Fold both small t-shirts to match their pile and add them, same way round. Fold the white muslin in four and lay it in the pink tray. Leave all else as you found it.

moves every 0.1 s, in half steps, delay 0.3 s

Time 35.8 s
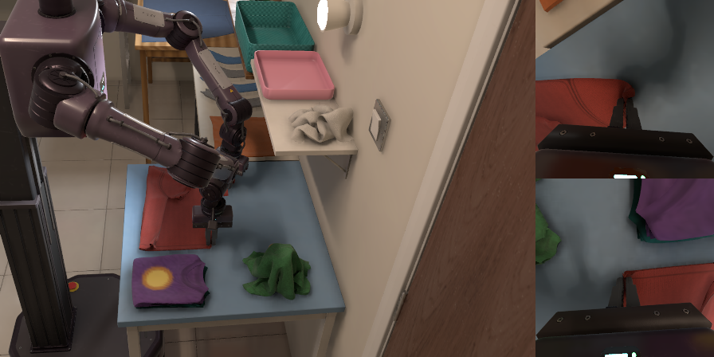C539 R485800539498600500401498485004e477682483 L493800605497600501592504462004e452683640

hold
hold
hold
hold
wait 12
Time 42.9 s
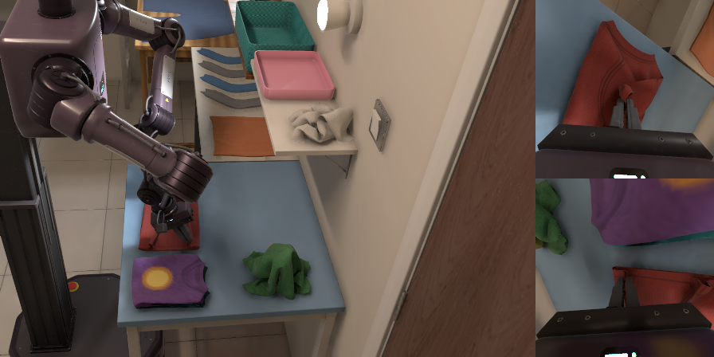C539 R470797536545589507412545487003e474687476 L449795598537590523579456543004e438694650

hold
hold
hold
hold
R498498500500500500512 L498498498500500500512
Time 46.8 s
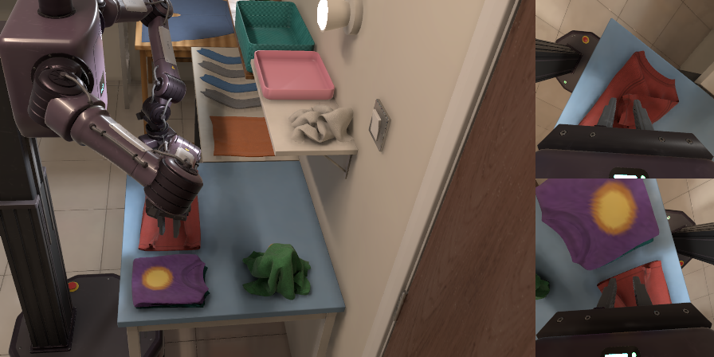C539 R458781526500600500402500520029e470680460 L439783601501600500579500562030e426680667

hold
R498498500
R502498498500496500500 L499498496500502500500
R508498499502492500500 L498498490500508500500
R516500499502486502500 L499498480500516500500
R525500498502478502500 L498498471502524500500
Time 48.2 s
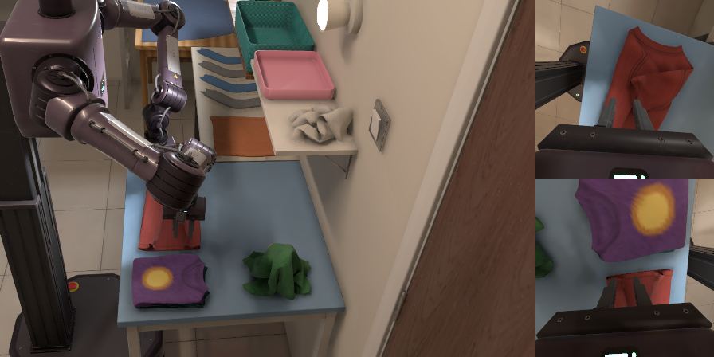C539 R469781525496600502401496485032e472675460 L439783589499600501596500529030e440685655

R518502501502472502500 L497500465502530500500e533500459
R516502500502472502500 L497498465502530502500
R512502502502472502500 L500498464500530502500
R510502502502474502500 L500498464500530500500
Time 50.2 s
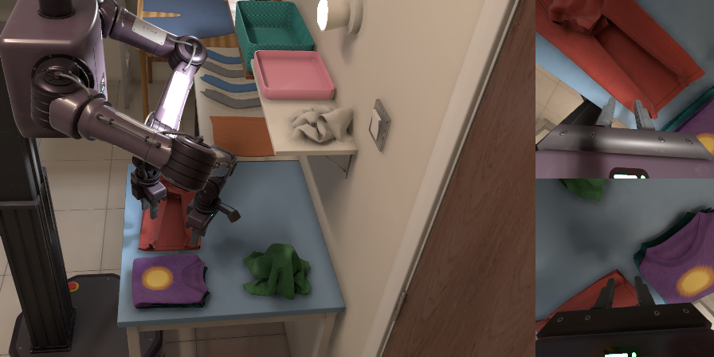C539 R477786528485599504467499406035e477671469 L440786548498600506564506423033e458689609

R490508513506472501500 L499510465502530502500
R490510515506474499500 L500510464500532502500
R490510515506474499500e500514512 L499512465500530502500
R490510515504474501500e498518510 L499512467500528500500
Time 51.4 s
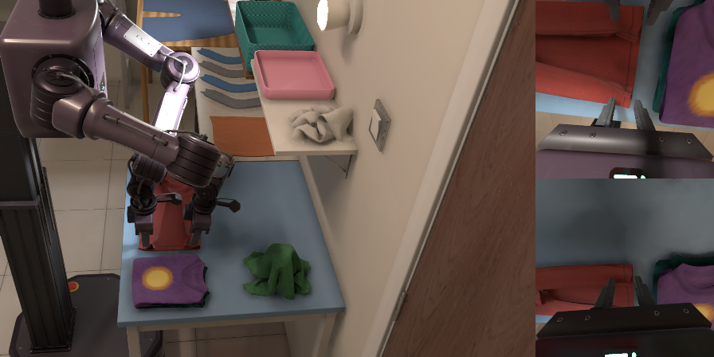C539 R473792535481598505515508401035e478675475 L441792530499600508515508401033e456689588

hold
R499498504 L497500504
hold
L497498504
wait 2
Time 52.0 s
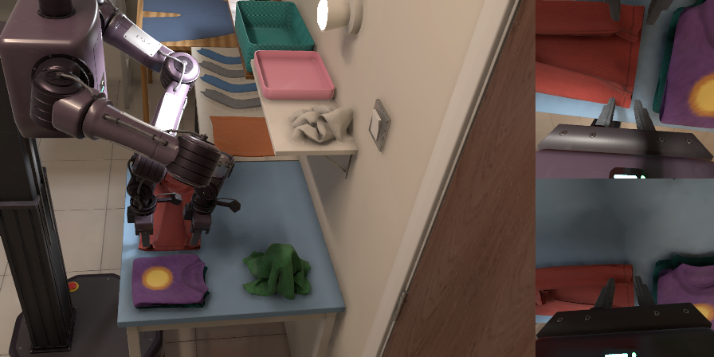C539 R473792535481598505514508401035e478675476 L441792530499600508515508401033e456689588

R496502501 L496504501
R495506503 L496508501
R495512503 L495512503
R495516503 L495516503e493518507
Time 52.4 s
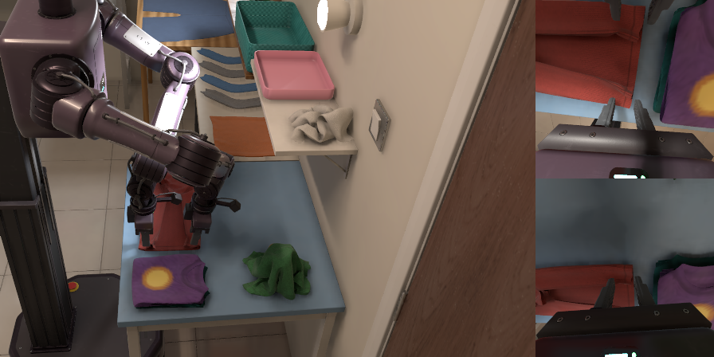C539 R473792535481598505514508401035e478675476 L440792530499600508515508401033e456689588

R496518501 L495520503e488526510
R498518502 L495520503e489524508
R498518502 L498518502e491520507
R498518502 L498516502e491520507
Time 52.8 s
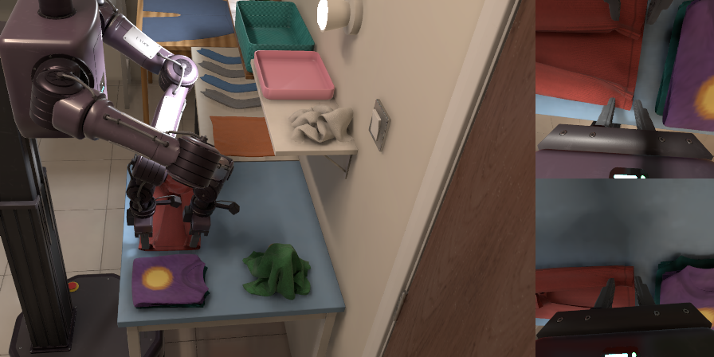C539 R473795535481598505515508401035e478677477 L440796530499600508515508401033e454693589

R498514502500500498497 L498514502e491516507
R498508502500500498496 L498510502e491514505
R498506500500500500509 L498506502
hold
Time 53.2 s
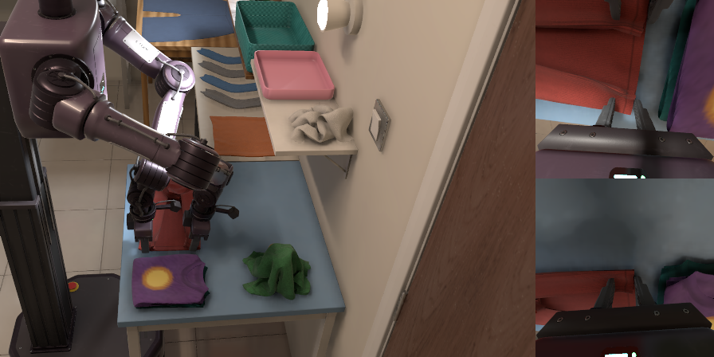C539 R473799536482598505514508401035e477680478 L440800531499600508515508401033e452697590

hold
hold
hold
hold
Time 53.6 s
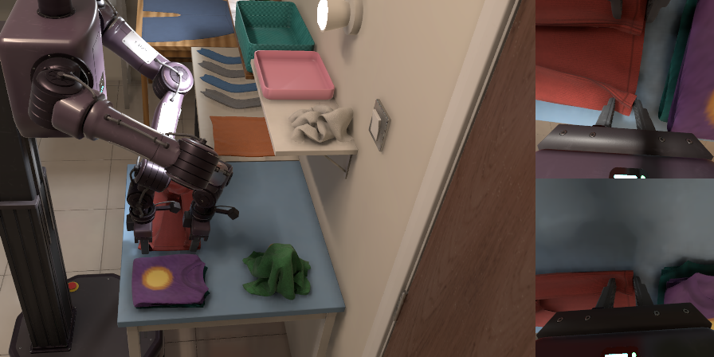C539 R473799536482598505515508401034e477680479 L440800530499600508515508401033e451698590

R498504502500500500493 L497504504500500502495
R497504504500500500490 L497504506500500502490
R497504506 L499502508500500500500
R497504508500500500490 L498502510500500500490
R496504510 L498502510500500500490
R495502507500500500490 L496502510500500500490
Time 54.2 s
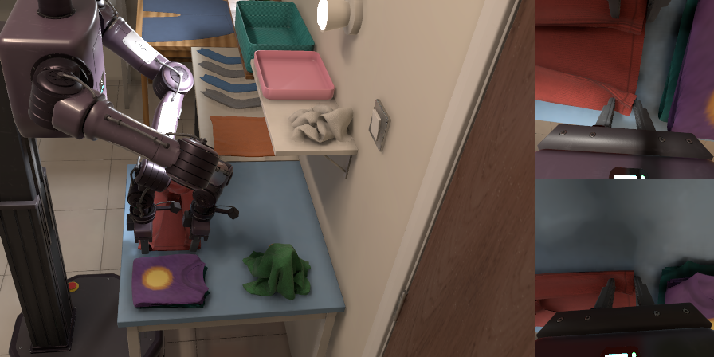C539 R473799536482598505514508401034e477680479 L439800531498600508515508401033e452698591

R495502507 L496502510
R495502507502500500490 L496502510500500500493
R495502509 L496502510500500500493
R495502509 L498504510
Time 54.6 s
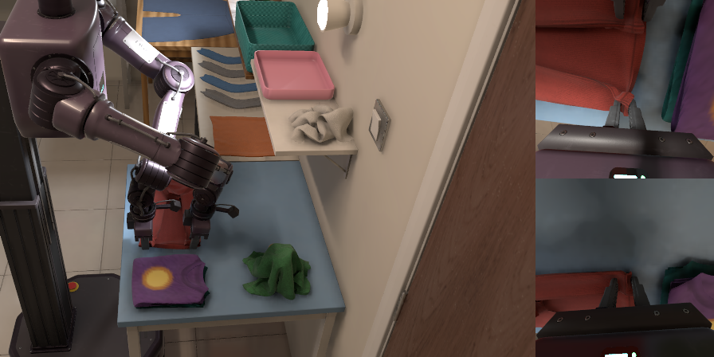C539 R473799537482598505515508401024e477680480 L439800532498600508515508401014e452698592

R497502508500500500493 L498504510
R497502508500500500493 L498502510
R497502506500500500493
hold
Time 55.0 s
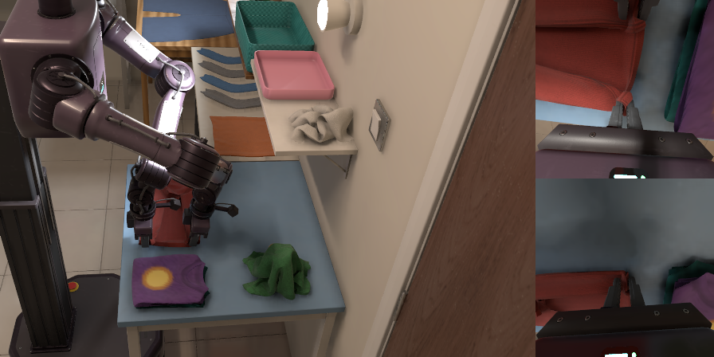C539 R472799539482598506515508401014e477680481 L439800533498600508515508401007e452698593

hold
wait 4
R498488502 L497490506
R497474506502500500500 L497476508498500500500
R496458512504500501495 L496460510
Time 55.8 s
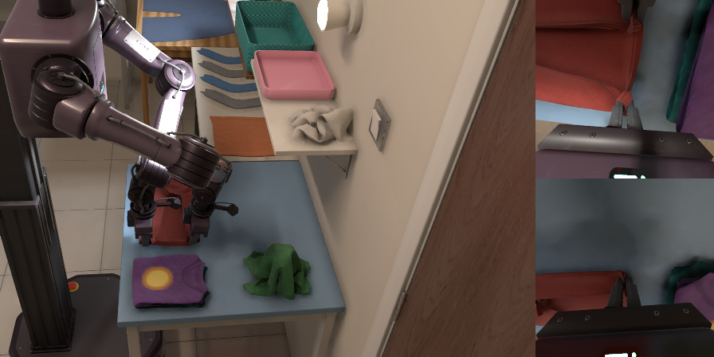C539 R472799539482598506515509401006e477681481 L439800534498600508515508401007e452698594

R496446516504500501500 L496448516496500499500
R497444520504500501500 L495446521e520470529
R496446524506500501500 L496446524498500500500e525456524
R495450530506500501500 L496450528498500500500e527448524
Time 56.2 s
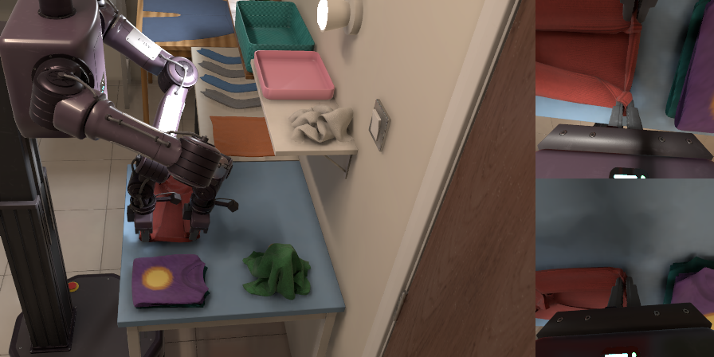C539 R472793541481598508515511402006e478676478 L439793536499600507515507401007e455695598

R494452536506500501500 L494454536498500500500e526442528
R491456543506500501500 L493456543496500499500e518450539
R492458549506500501500 L492458549e515450545
R492464551 L492466551498500500500e512450542
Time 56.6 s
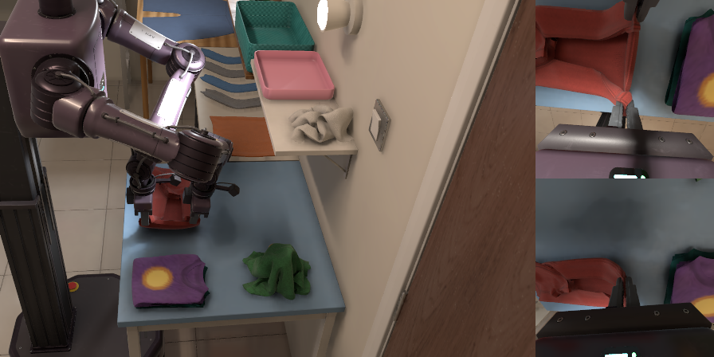C539 R471781546481597512514515402004e479671477 L438782541499600504515504401007e460684604

R492470553504500501500 L492472553498500500500e506458550
R491474555506500501500 L491476555498500500500
R491478557506500501500 L491478555498500500500
R491482557506500501500e504498539 L491482557498500500500
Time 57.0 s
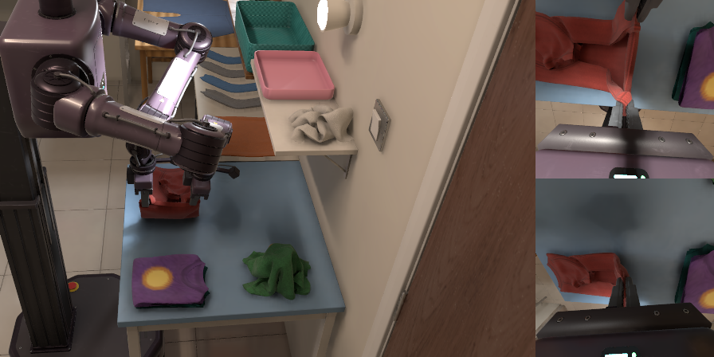C539 R470773557480597515514518403004e480669482 L437774552500600502515502401007e463674614

R491484559506500501500e503498543 L491486559498500500500
R491488559506500501500 L490490561496500499500e473492585
R491496559506500499500 L490496561e467498584
R490500561506500499500 L491502559498500500500
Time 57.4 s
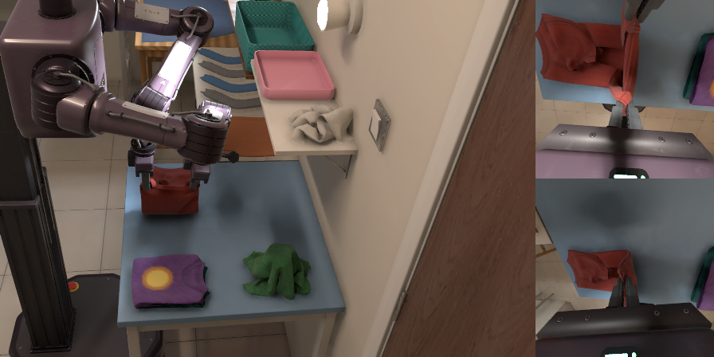C539 R469768569479596519514523404004e481669490 L436769564500600500515500401007e461669628

R491504559506500501500 L491506557498500500500
R491508557506500501500 L491508559498500500500
R491512557506500501500 L493512558498500500500
R491514557506500499500 L491514555498500500500e433504579
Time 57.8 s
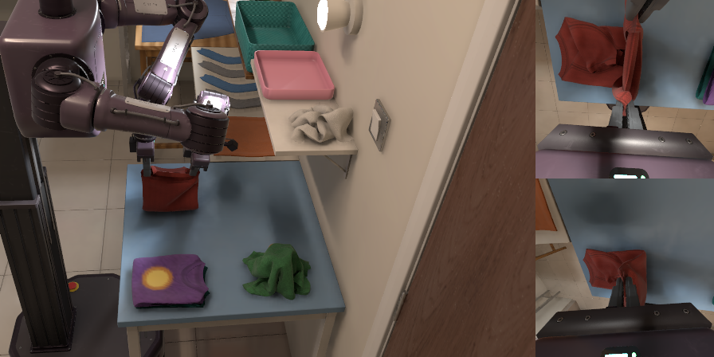C539 R467768583479595523514526405004e481671500 L434769578500600498515498401007e453668645

R492516553506500499500 L492518553498500500500e414522582
R492524551506500501500 L492524553496500499500e406520572
R492530549508500501500 L492532551e414514561
R495536546508500499500 L493538545498500500500e422516545
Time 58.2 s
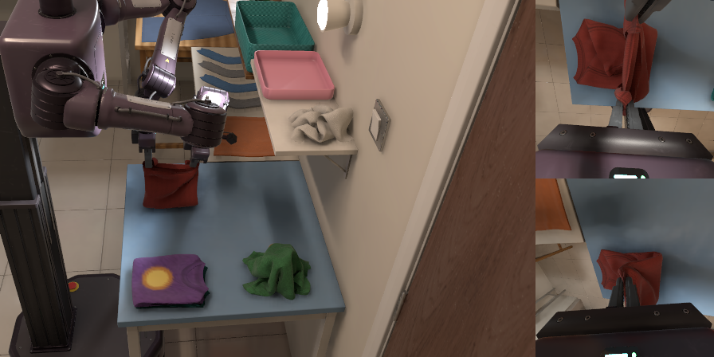C539 R465771596479594527514530406004e478675510 L433772591500600496515496401007e438670662

R496540540506500499500 L494542540498500500500e430516534
R495542532506500501500 L495544532496500499500e446512522
R494546525508500501500 L496546526e464512513
R495550519508500499500 L497550522496500497500e469518505
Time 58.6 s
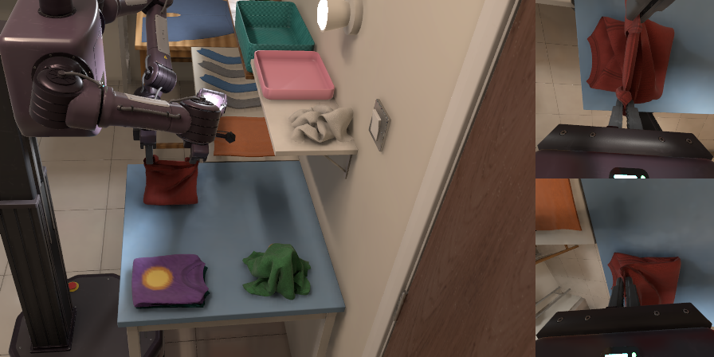C539 R464778607478593531514534407004e474681519 L431779602500600493515493401007e420673672

R498550516508500499500 L497552518e475520504
R496542510 L496542510498500500500
R497530504504502501500 L497530504498500500500
R500516500 L498516500
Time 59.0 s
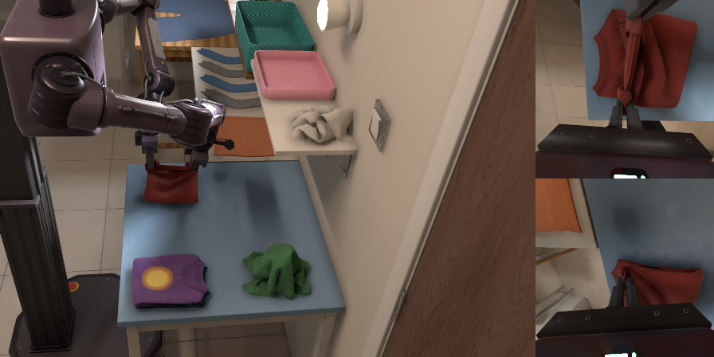C539 R464789613477591535514539409004e469688525 L431791608501600491515491402007e414677674

R498504498
hold
hold
hold
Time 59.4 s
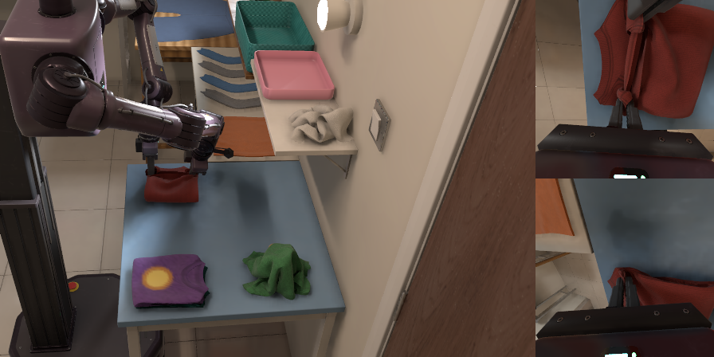C539 R464795614477590537513541410004e466691526 L430796609501599490515490402007e414679673

hold
hold
R499498496 L499498494
hold
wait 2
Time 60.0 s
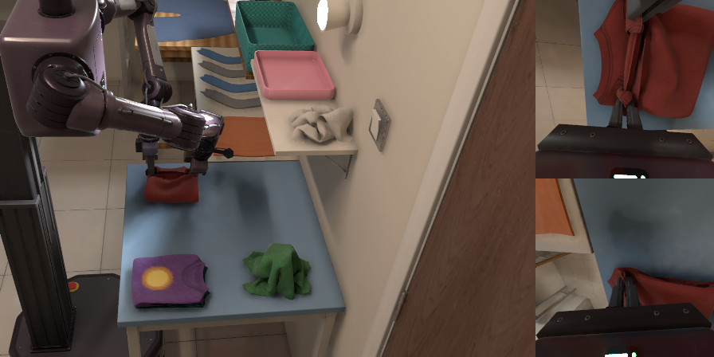C539 R463795614477590537513541410004e466691526 L430796609501599490515490402007e414679673

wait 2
R498498498502500500510 L498500498500500500505
R499498496502500500511 L498498498500500500509
R499496496
R498496498502500500513 L500498500500500500505
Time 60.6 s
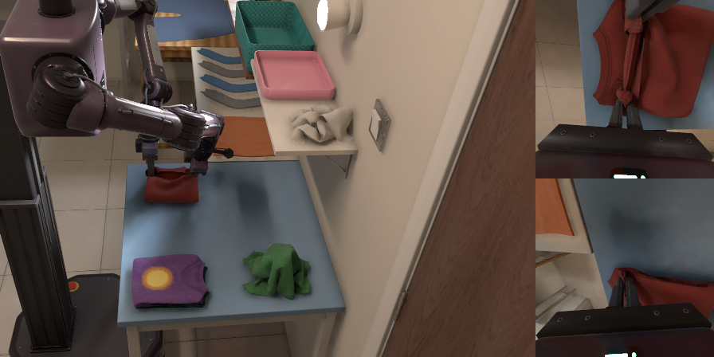C539 R463795614477590538513541410004e467691525 L430796609501599490515490402007e414679673

R498496500504500501500
R498496502
R498496502 L498498502
R497496504504500499500 L497500504
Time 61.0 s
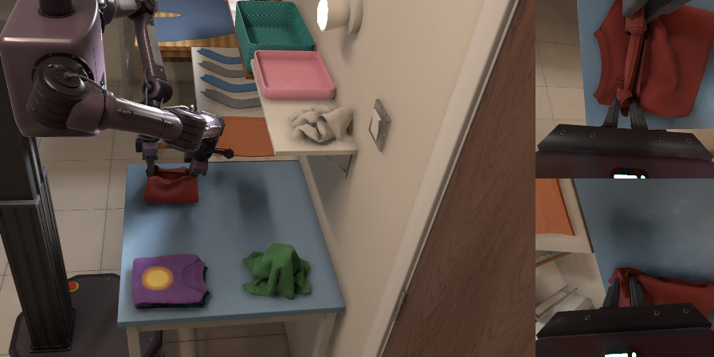C539 R463795614477589539513543410017e467691524 L431796609501599490515490402018e414679673

R497498508508500499500 L496500510
R494500511510500500500 L498502516504500501503
R493500519516502500500 L498502526506500501500
R490498525522502501503 L496500536508500501500
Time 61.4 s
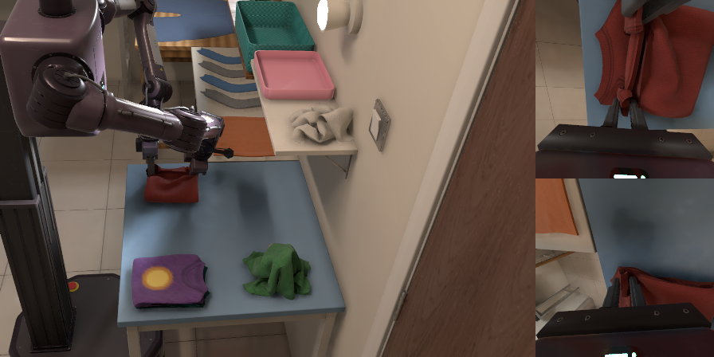C539 R463794615477588542513545412017e467692524 L430796610501599490515490402018e413678674

R490494525522502499500 L494496540512498502500
R490488523516502499507 L492494535514496500504
R494484511502504498500 L491490529510492502500
R498480500490506498505 L492486523504488501505
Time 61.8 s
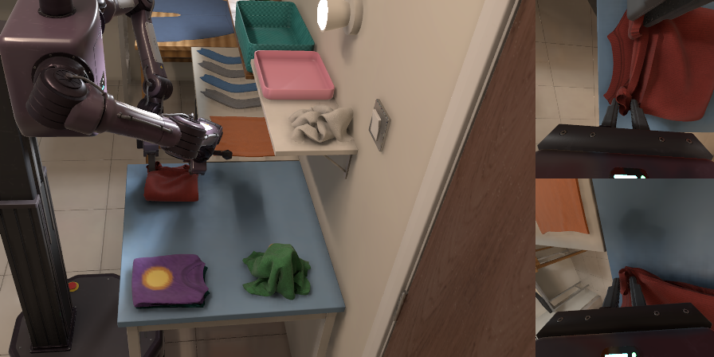C539 R462794621477581554512557419017e466696520 L430796618500600496516496401021e410677675

R499476492486506498500 L493480519500486500500
R499474484484504498504 L493474517500486500504
R500468474484504500500 L494470515500486500500
R503464466484506500505 L494466513500484500504
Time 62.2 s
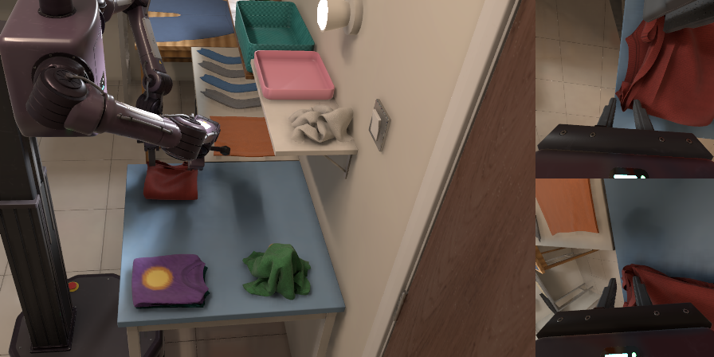C539 R461790622480583552510554416029e468693521 L428793624500600500524500403030e406674677

R507464457484506498500 L495462509500484500500
R505462452484504498500 L495460505500486500500
R505468456486504500500 L498466502502490500500
R504476464490502500500e512478488 L498476500502494500500
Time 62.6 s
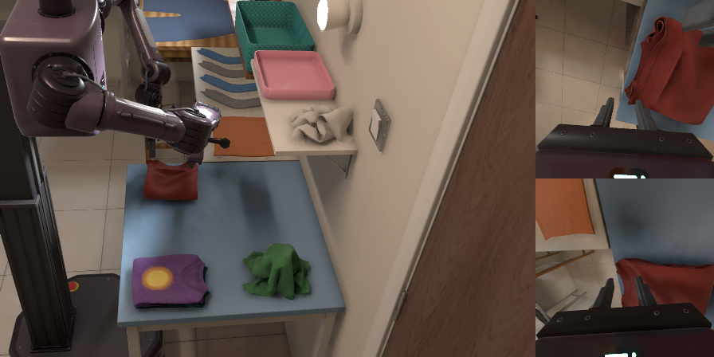C539 R462783615483589542507543410038e472687518 L427786627500600499535500406038e398669679

R501488480e507484493 L498488500500496500500
R499496492498500500503 L498496500500498500503
R498498498500500500500
hold
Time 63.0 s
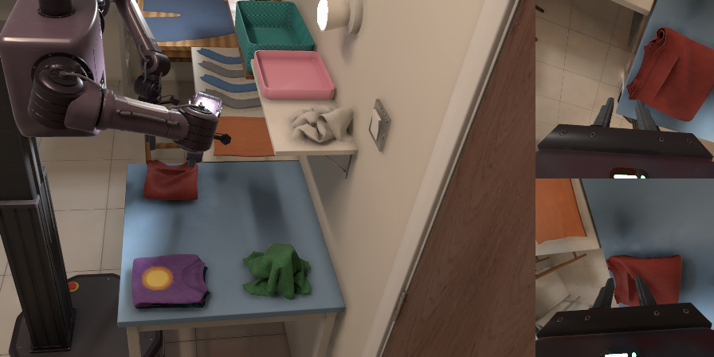C539 R463778608484592535505537407038e475683515 L427781628500600500540500409038e395667680

hold
hold
hold
R494500489498500498500 L500494500500496500500
R490502476497498495500 L502488502500488500500
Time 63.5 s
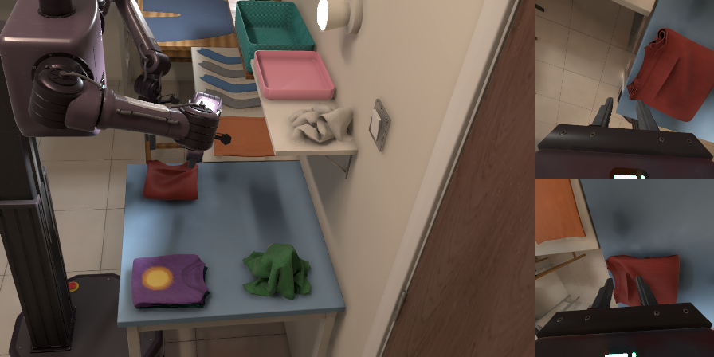C539 R463778608484592535505537407041e475682515 L427781628500600500541500409041e395667680

R483506465493498493500 L501484506500482500500
R478510458491498493500 L502480510500478500500
R477512456489496492500 L504478513500474500500
R476514458489496492500 L504478513500472500500
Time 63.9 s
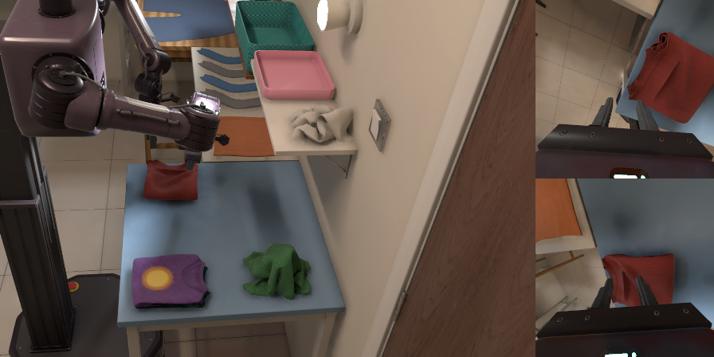C539 R461779603487594532507534406041e476682513 L428779629500600500548500412041e393666680

R478516460489498492500 L504478513500472498500
R478520462489498490500 L504478513500474500500
R477522466491498493500 L504480515500474500500
R476524470493498495500 L505480517502474500500
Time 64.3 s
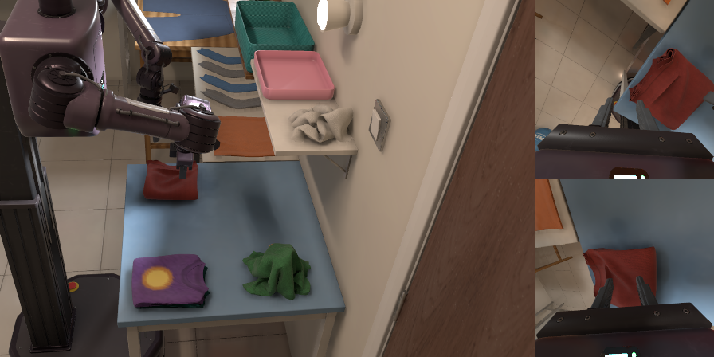C539 R457782595491597525511525404041e476682512 L429774632500600500565499424041e388664680

R478528472493498495500 L505482517502474500500
R481530477495498495500 L503484517500474500500
R487524482496500497500 L502486512500480500500
R488518486496500497500 L501490508500486500500
